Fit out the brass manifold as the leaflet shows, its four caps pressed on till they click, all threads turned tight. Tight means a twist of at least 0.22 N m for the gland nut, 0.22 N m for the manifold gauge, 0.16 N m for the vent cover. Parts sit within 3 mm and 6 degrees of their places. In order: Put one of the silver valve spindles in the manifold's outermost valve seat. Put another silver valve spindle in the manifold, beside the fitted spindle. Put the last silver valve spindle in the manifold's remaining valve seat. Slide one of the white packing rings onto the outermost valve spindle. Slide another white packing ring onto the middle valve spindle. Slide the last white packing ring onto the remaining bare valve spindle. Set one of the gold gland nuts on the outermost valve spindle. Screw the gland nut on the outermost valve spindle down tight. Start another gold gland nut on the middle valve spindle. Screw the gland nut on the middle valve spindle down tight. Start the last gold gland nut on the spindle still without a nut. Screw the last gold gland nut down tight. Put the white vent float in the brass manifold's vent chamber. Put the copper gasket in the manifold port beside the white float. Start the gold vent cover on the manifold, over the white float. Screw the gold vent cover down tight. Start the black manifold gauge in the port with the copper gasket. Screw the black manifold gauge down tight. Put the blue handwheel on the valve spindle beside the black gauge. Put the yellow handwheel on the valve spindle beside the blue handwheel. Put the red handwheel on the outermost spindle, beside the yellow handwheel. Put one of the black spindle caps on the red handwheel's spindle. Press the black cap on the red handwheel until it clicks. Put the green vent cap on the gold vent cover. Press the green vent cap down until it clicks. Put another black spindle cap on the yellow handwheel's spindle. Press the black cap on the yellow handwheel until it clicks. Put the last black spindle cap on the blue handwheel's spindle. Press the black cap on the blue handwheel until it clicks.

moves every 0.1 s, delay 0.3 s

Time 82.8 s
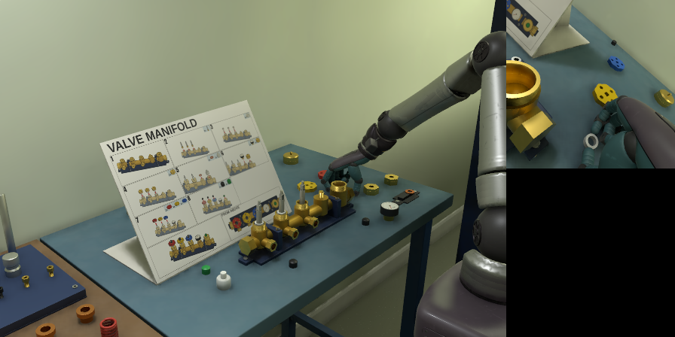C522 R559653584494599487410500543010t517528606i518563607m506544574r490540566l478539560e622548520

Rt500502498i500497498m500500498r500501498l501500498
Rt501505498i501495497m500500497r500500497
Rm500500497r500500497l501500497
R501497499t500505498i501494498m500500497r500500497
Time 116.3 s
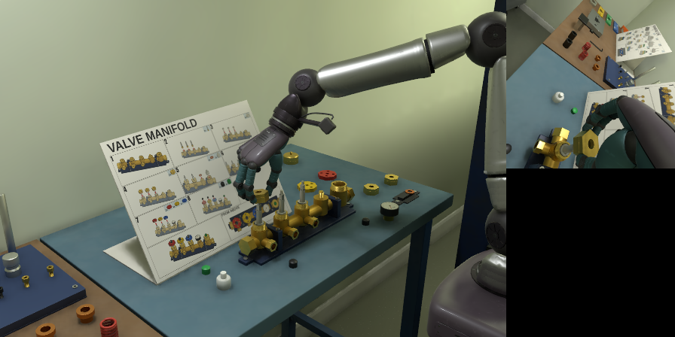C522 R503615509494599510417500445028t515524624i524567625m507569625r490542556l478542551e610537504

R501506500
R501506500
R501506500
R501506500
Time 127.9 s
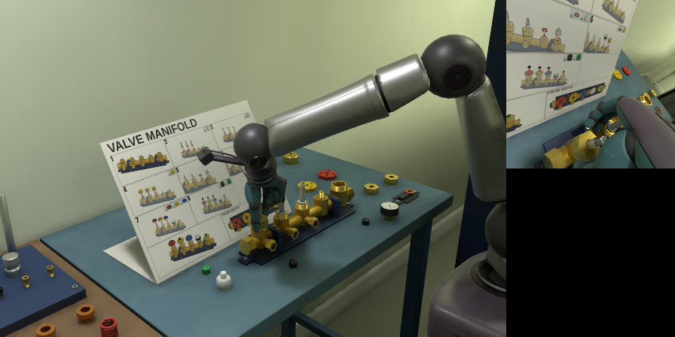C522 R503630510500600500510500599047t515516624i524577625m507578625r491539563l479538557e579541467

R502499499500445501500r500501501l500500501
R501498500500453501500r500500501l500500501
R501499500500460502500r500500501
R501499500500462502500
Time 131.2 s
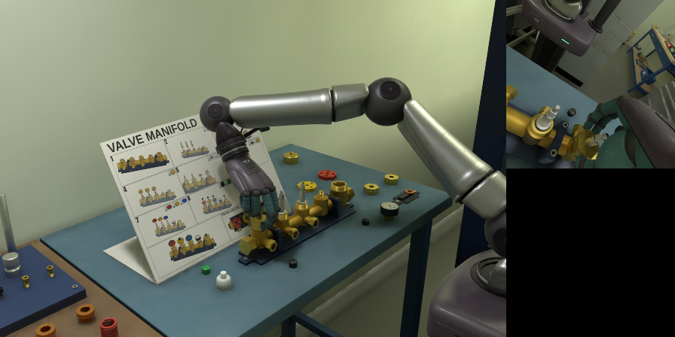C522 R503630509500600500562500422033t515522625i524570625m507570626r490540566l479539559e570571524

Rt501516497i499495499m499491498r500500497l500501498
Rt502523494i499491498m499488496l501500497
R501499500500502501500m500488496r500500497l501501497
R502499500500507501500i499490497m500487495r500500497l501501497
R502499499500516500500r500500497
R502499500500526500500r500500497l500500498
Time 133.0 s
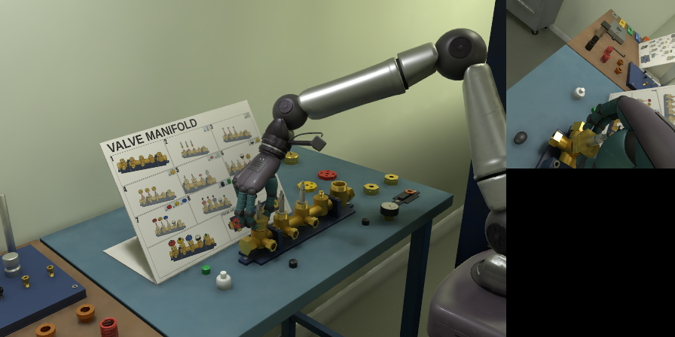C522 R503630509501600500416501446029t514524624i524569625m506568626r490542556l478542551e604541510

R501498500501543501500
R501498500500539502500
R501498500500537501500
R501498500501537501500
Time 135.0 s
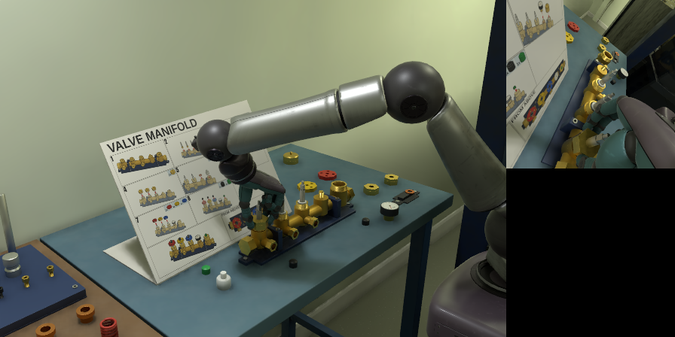C522 R503631509499600500584501555029t514524624i524569625m506568626r490542556l478542551e563552467

hold
hold
R502498500500500499500
hold
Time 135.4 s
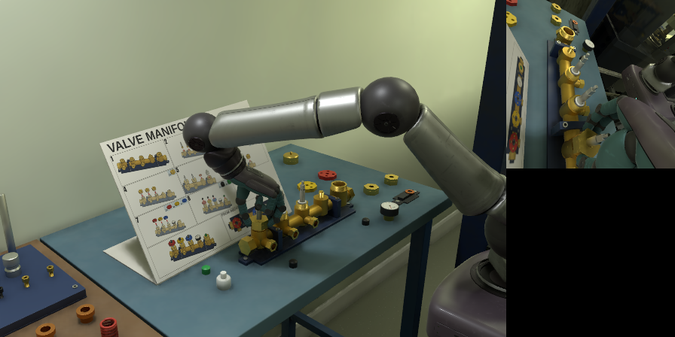C522 R503631509499600500599501516029t514524624i524569625m506568626r490542556l478542551e557559471

Rt503516496i499493499m500491497r500501500
R502498500500498499500t501506499i500498500m500497499r500501500
R502498500500495499500t500499500i500501500m500501500r500499500
R502498500500487500500t500497500i500503500m500503500r500499500
R501498500500478500500t500496500i500505500m500505500
R501499500500462500500t500493500i500509500m500510499r500499504l500498504
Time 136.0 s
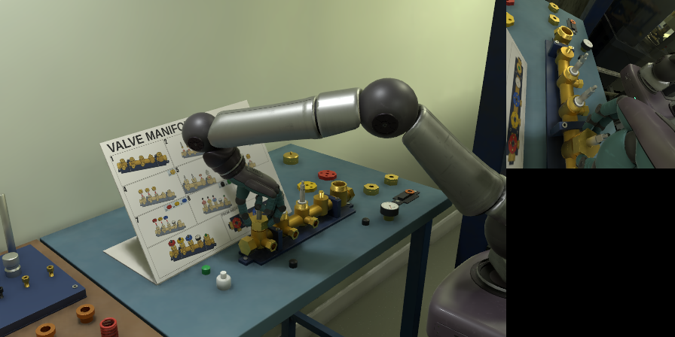C522 R503630509500600500599500517031t514523624i524569625m506569627r490543556l478542551e556559471

R501499500500447500500i500505500m500507499l500499503
R501499500501437500500t501497500m500503499r500499507l501498505
R501499500501434500500t501500500l501500503
R501499499501433500500r500500504l500500503
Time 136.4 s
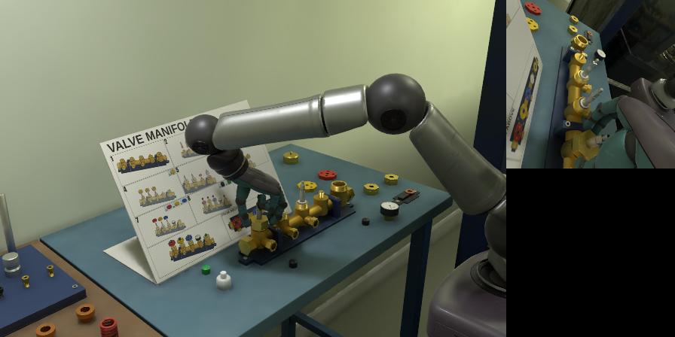C522 R503630510500600500589500546045t514517624i524577625m506577626r490541558l478540553e562553467

R501499499500433500500r500500502l500500502
R501499499500433500500r500500502
R501499499500433501500l500500501
R501499499500436501500l500500501
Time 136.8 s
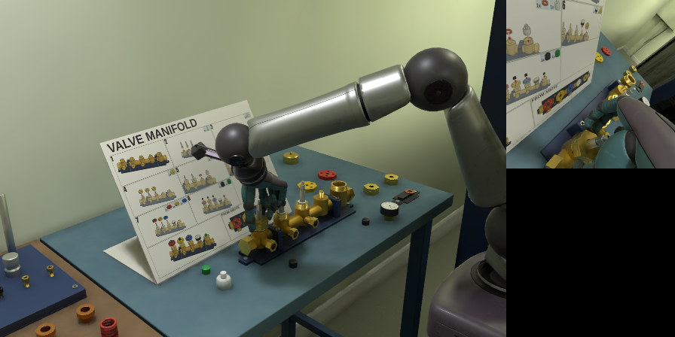C522 R503630510500600500530500596047t515516624i524578625m506578625r490540564l478540557e579541465

R501499498500439501500
R501499499500446501500
R501498499500454502500
R501498500500460502500
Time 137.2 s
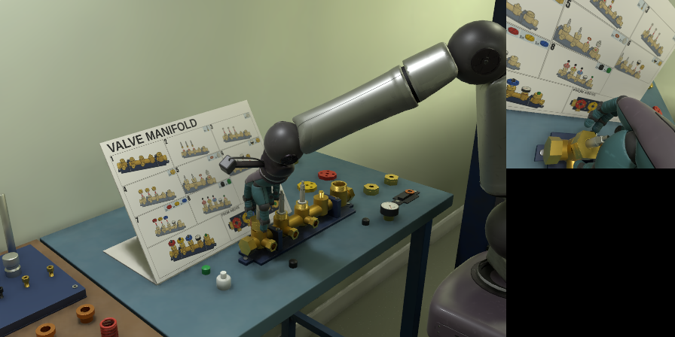C522 R503630510501600499453501588047t515516624i524578625m506578625r490540566l478540559e595534471

R501498501500462501500l501499501
R501499501500463501500
R501498501500463501500
R501498500499463501500
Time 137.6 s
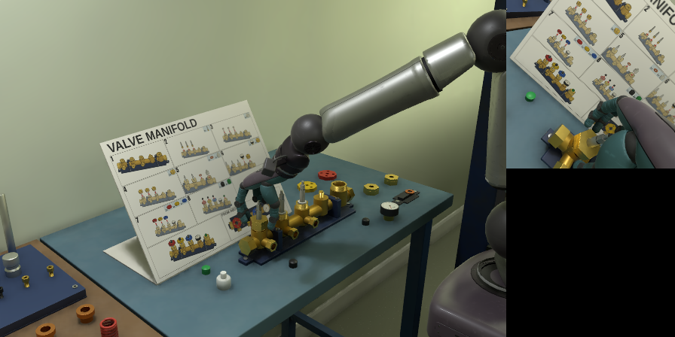C522 R503631509501600500413501549047t515516624i524578625m506578625r490540566l478540559e601533478

R501498500499459501500e506510551
R501499500498451501500
R500498500498444501500
R500497500498438501500
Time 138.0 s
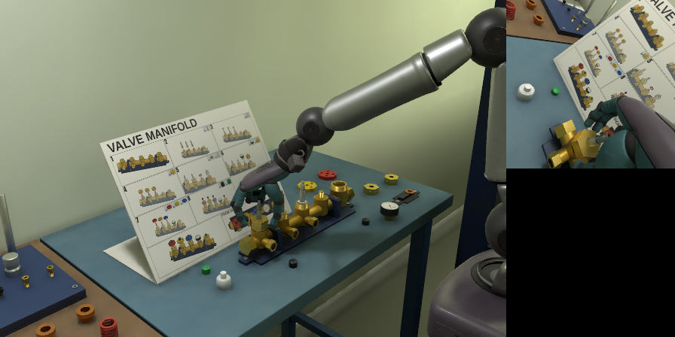C522 R503631509501600501401501513047t515516624i524578625m506578625r490540566l479539560e603533487

R501497500498435501500
R502498500499434500500
R502499501499433500500
R502499500499433500500
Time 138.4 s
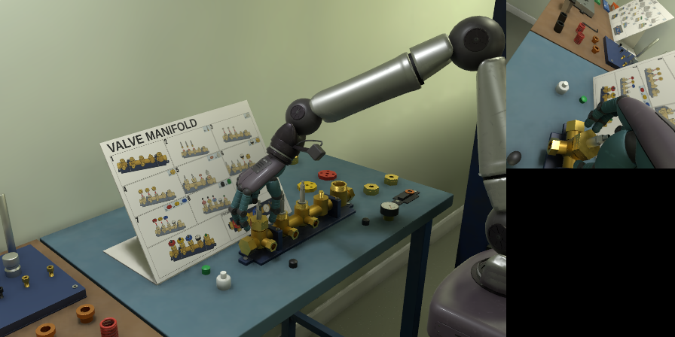C522 R503631509501600501413501451047t515516624i524578625m506578625r490540566l479539560e603541508

R502500500499433499500
R502500500500434499500
R502500500500438498500
R502500500500448498500
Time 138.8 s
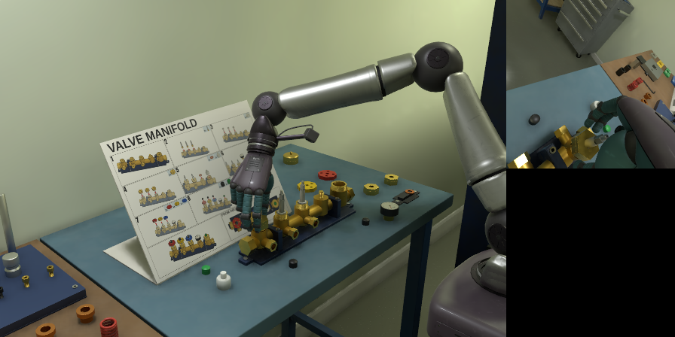C522 R503630509499600501475501403047t515516624i524578625m506578625r490540566l479539560e591556525

R502499500500461498500
R502499500500478499500
hold
hold
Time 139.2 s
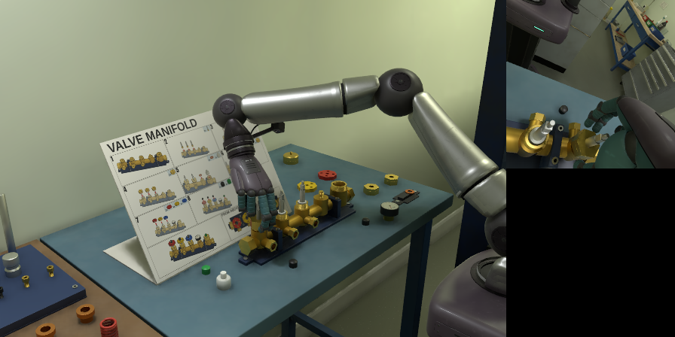C522 R503630509499600500547500412047t515516624i524578625m506578625r490540566l479539560e574568525

hold
Rt500504500i500497500m500496500
Rt500505500i500495500m500495500
Rt500505500i500495500m500495500
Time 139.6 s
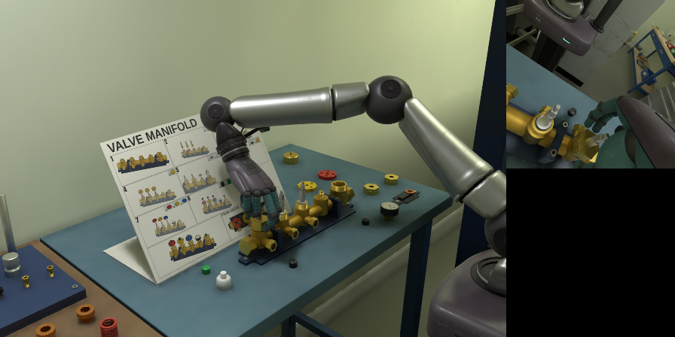C522 R503630509500600500563500422047t515516624i524578625m506578625r490540566l479539560e570570524

Rt500504500i500495500m500495500
Rt500504500i500495500m500495500
Rt500504500i500495500m500495500
Rt499500500i500499500m500499500
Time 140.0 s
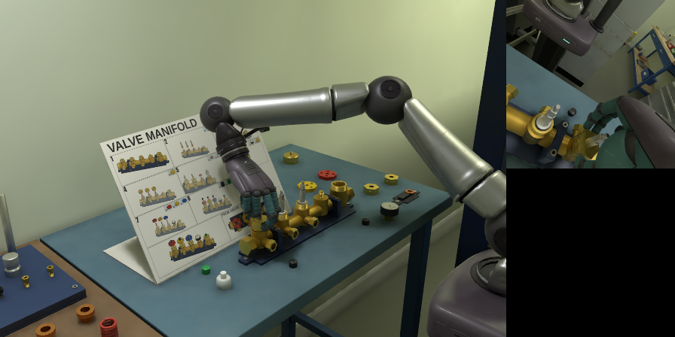C522 R503630509500600500563500422035t515521624i524572625m506572625r490540566l479539560e570570524

Rt500507498i499497499m500497498r500500499l500500499
Rt501516496i499493498m500493497r500500497l500500497
Rt502522494i499490497m499489496l501500497
Rr500500497l501501497
R502499500500504500500i499490498r500500497l501501497
R502499500500510500500r500500497
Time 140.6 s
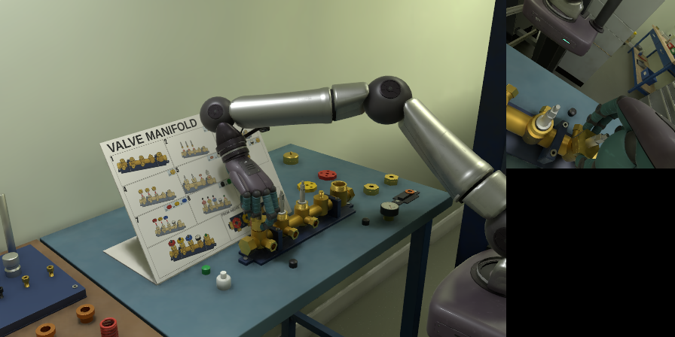C522 R503630509500600500563500422031t515523624i524569625m507570625r490540565l479539558e570570524

R501499500500520500500r500500497l500500498
R501499500500530500500
R501499500500542500500r500501497l500500498
R501498500500553501500
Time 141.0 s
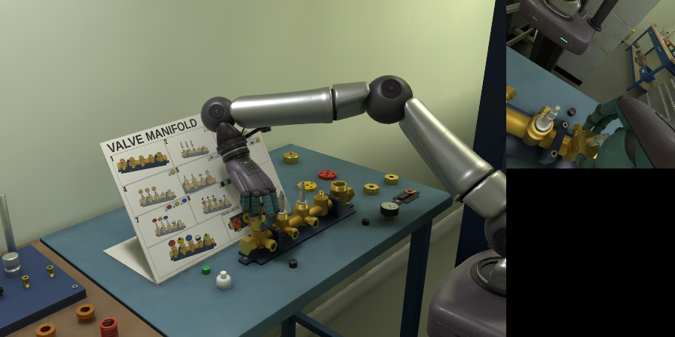C522 R503630509500600500557500418030t515524624i524568625m506569625r490540561l479540554e572569525

R501498500500561501500
R501498500500564501500r500501498l500501499
R501499500499565501500
R501499500499564501500
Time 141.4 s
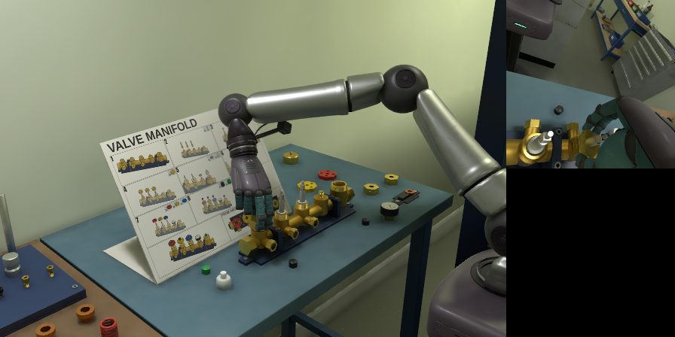C522 R503630509501600501518501402030t515524624i524568625m506569625r490541558l479540552e580564527

R501499500500564501500r499502499l500501499
R501499500500564501500
R501499500500562501500
R501499501501558501500
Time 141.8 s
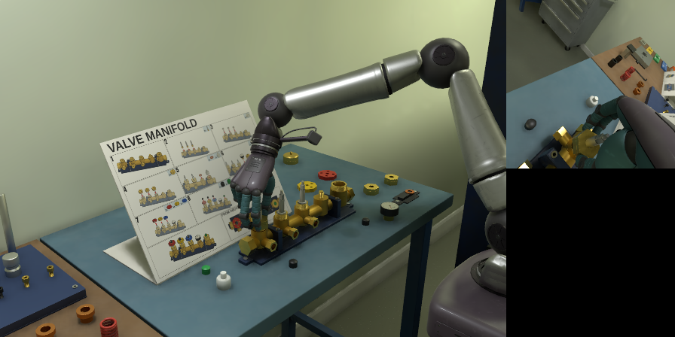C522 R503630509501600500436501423030t515524624i524568625m506569625r490542556l478541551e600546517

R501499501501552501500
R501498500501546501500
R501498500501541501500t502517496i499492498m500491497
R501498500500538501500t501513497i499494498m500493498
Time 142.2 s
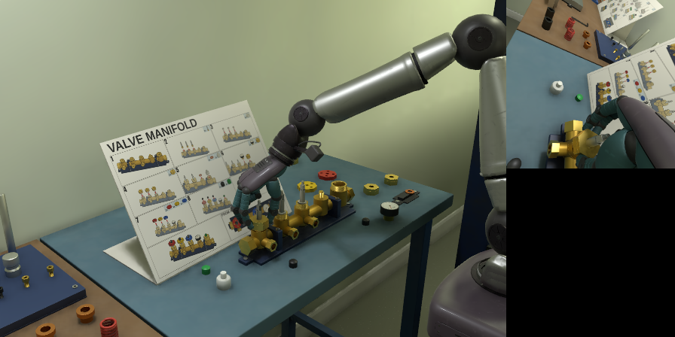C522 R503631509501600500401501486029t515524624i524568625m506569625r490543556l478542551e604535495

R501498500500537501500
R501498500500538501500t502516496i499492498m500491497
R501498501501538501500t502518496i499491498m500490497
R501498501501542500500t503520495i498490497m500489496
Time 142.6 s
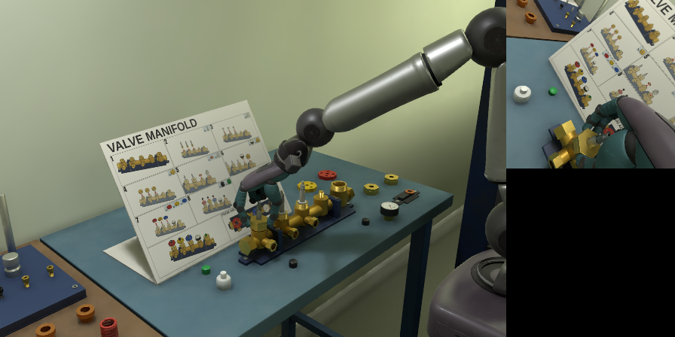C522 R503631509501600500406501535029t515524624i524568625m506569625r490543556l478542551e602533480

R501498501501549500500
R501498501501556500500m499489496
R502497501502561500500
R502497501502563500500
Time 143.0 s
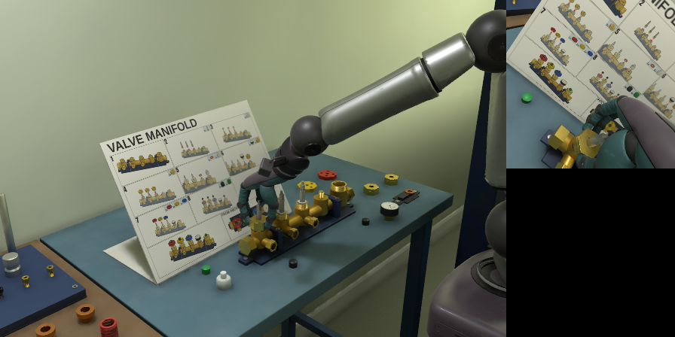C522 R503631509501600499432501574029t515525624i524568625m507569625r490543556l478542551e596534471

R502498501501565500500
R502498501501565500500
R502498500500565500500
R502498500500565499500
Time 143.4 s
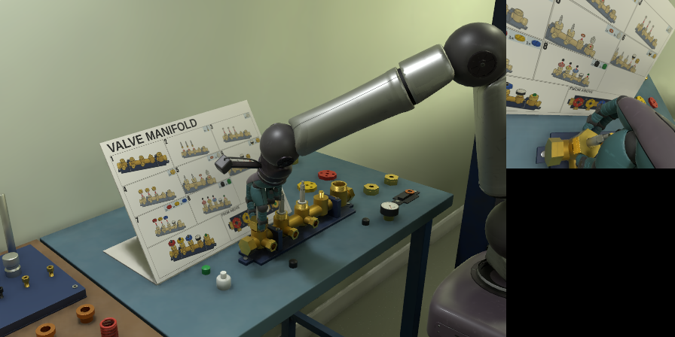C522 R503631509500600500498500600029t515524624i523568625m506569625r490543556l478542551e582539465

R503498500499565499500
R502498500499562499500
R502498499499553499500
R502498499499540499500
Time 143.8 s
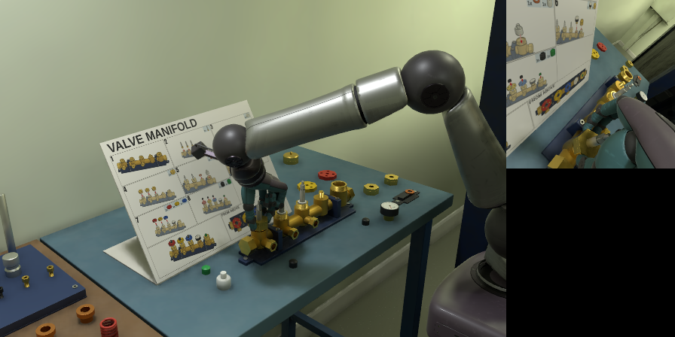C522 R503631510499600501569500572029t515524624i523568625m506569625r490543556l478542551e565551464

R502498500499524499500
R502497500
hold
hold
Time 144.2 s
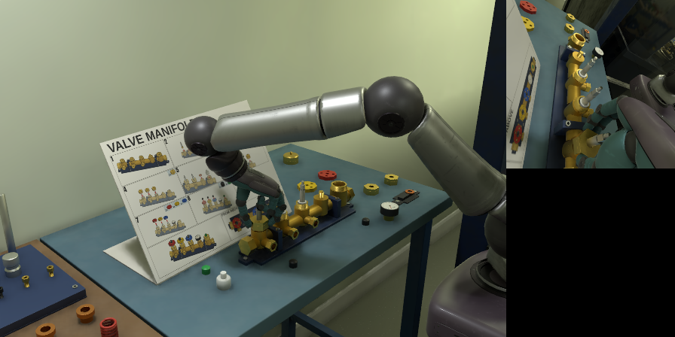C522 R503631509500600501598500521029t515524624i523568625m506569625r490543556l478542551e556559469

hold
hold
hold
R503496499500500500500
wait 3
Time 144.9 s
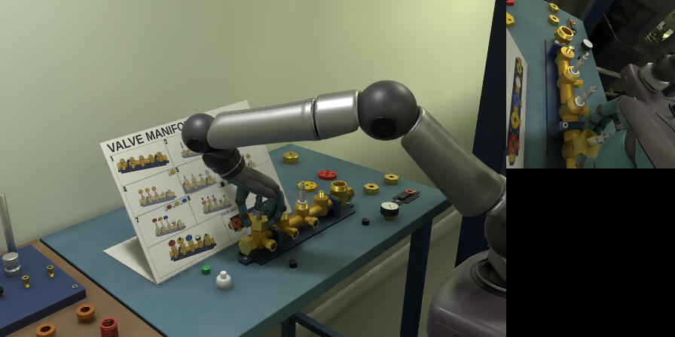C522 R503631509500600500599500516029t515524624i523568625m506569625r490543556l478542551e556559470

R502499500500500500500
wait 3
R501499500500500500500
hold
hold
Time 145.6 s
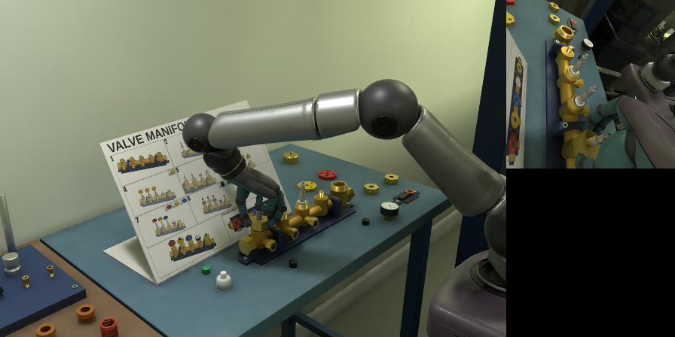C522 R503631509499600500599501516029t515524624i523568625m506569625r490543556l478542551e556559470

R502499500
Rt501518495i500492498m500491496
R502497500500499499500t500508498i500496499m500496498
R503495500500497499500t500499500i500501500m500501500
R503495500500490499500t500498500i499503500m500503500
R502496500500481499500t500496500i499504500m500504500
R502498499500466500500t500494500i500507500m500508500r500499502l500499501
R501499500500451500500t500494500m500506500r500498506l501498505
R501499500500440500500t500497500r500499504l500499504
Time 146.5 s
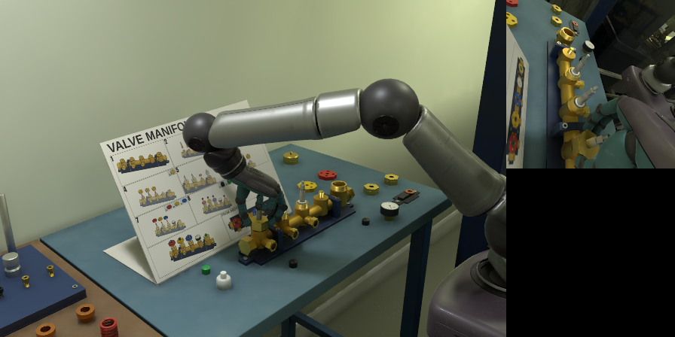C522 R503630510500600500598500520034t515521624i523570625m506570625r490543556l478542551e557558469

R501499500501435500500r501497504l501499506
R501499500501433500500r500498504
R501499500501433501500l501499504
R501499499500433501500r500500502l500500502
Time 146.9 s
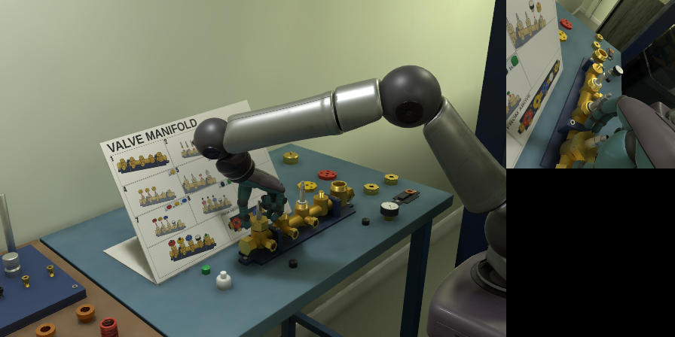C522 R503630510500600499576500565047t515515624i523577625m506578625r490542560l478540554e565551464

R501499499500433501500r500500502
R501499499500435500500
R501499499501438501500r500501501
R501499499500444501500
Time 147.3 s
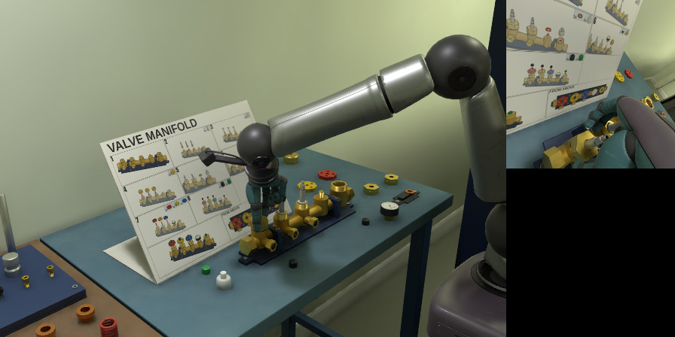C522 R503630510500600499496501600047t515515624i523577625m506578625r490540564l479539559e587537466

R502499499500452501500
R501499500500459501500
R501498500500463501500
R501498501500464501500
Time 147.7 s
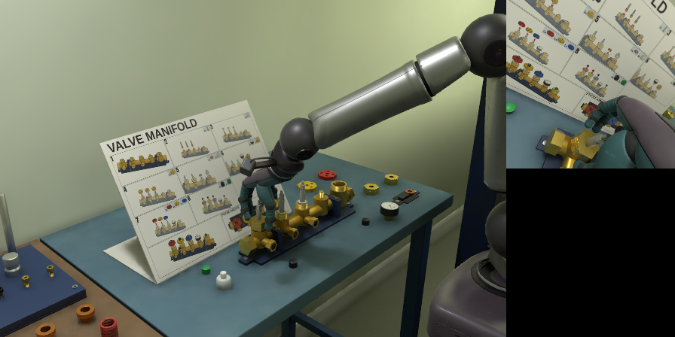C522 R503630509501600500430501572047t515515624i523577625m506578625r490540566l478539560e598533473

R501498501499464501500
R501499501499464501500
R500499501499463501500
R501499500499456501500
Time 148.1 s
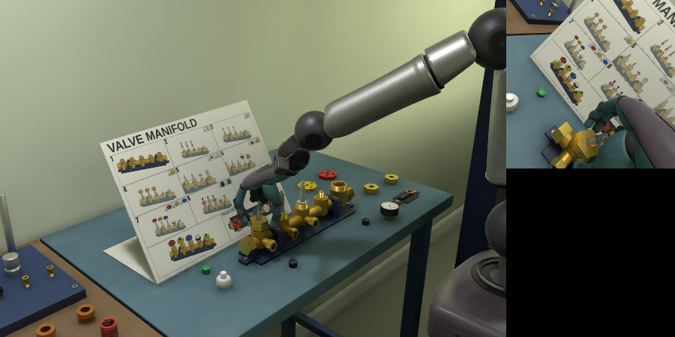C522 R503630509502600501408501538047t515515624i523577625m506578625r490540566l478539560e602532479

R501498500499448501500
R501497500498440501500
R501497500498436501500e485534567
R501498500498434501500
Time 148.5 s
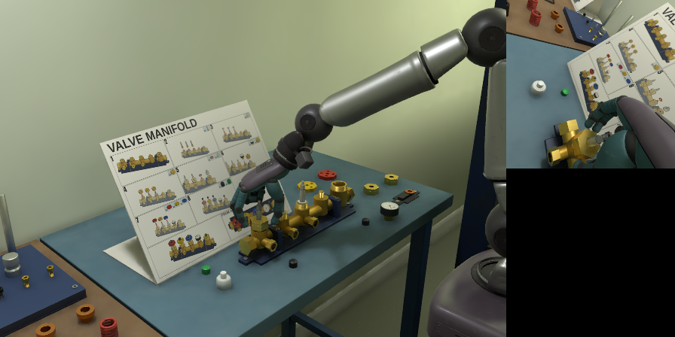C522 R503631509502600501401502486047t515515624i523577625m506578625r490540566l478539560e603536497

R502499501499434500500
R502500501499434499500
R502500501499434499500
R502500501500433499500
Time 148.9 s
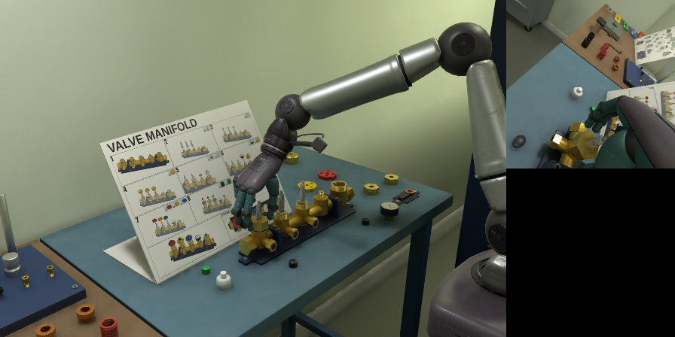C522 R503630509500600501439501421047t515515624i523577625m506578625r490540566l478539560e596548518

R503500500500434499500
R503500500500442498500
R502500500500454498500
R502500500500471498500
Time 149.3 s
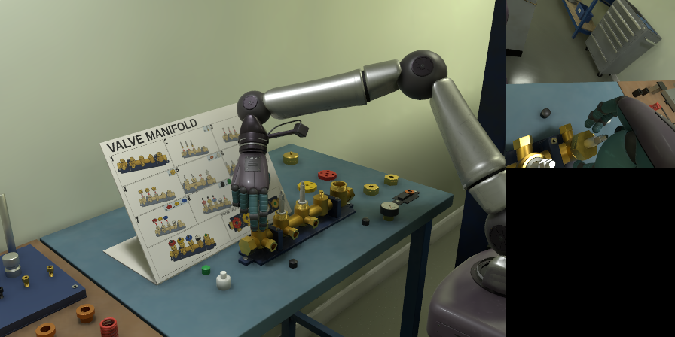C522 R503630509499600500514501401047t515515624i523577625m506578625r490540566l478539560e580563525

R502500500501485499500
hold
hold
hold
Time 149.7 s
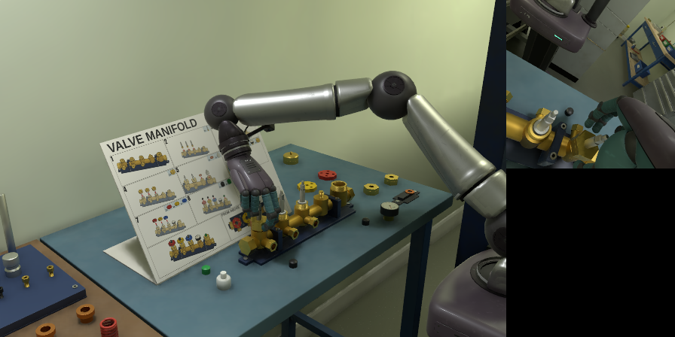C522 R503630509500600499561500421047t515515624i523577625m506578625r490540566l478539560e570568522

hold
hold
R501501500
hold
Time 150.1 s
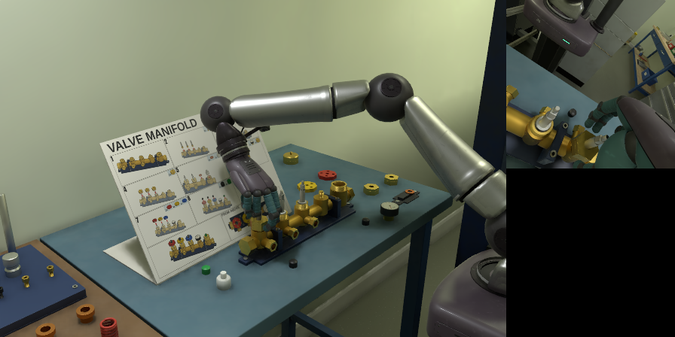C522 R503630509500600500563500423047t515515624i523577625m506578625r490540566l478539560e570568522

R501501500
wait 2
Rt500505500i500496500m500495500
hold
Rt500505500i500496500m500495500
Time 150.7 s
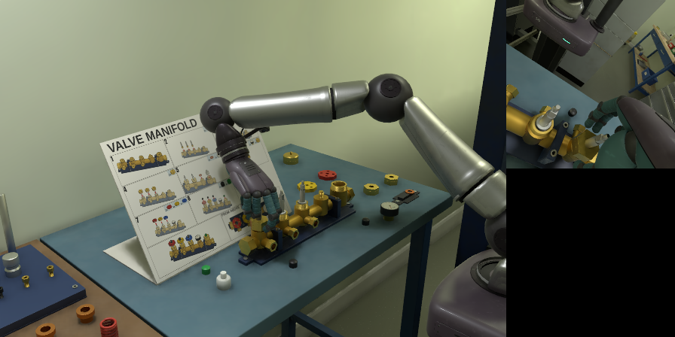C522 R503630509500600500563500422047t515515624i523577625m506578625r490540566l478539560e570569522

Rt500504500i501496500m500495500
Rt500504500m500495500
Rt499499500i500496500m500495500
Ri500496501m500501500
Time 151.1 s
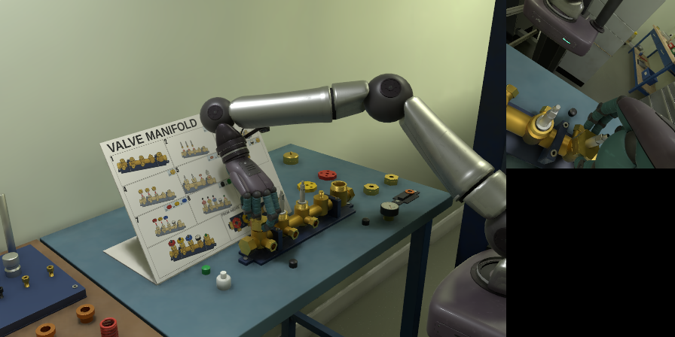C522 R503630509500600500563500422036t516521624i523572625m506571625r490540566l478539560e570569522

Rm500501500
Rt500508499i499498500m500496499
Rt502520495i499493497m499489496r500500498l501500498
Rt503531491i498486495m499484494r500500497
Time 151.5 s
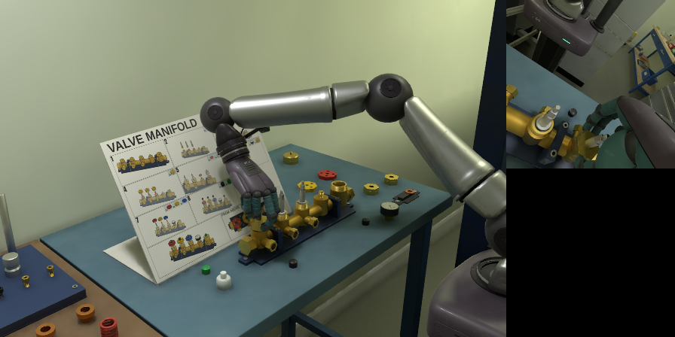C522 R503630509500600500563500422035t515520624i524568626m506570626r490540566l478539560e570569522

Rt503531490i498485495m499484494r500500497l501500497
R501499500500502500500t503531490m499483494r500500497
R501498500500507500500i498484495r500500497l501500498
R501498500500514500500r500500497l500500498
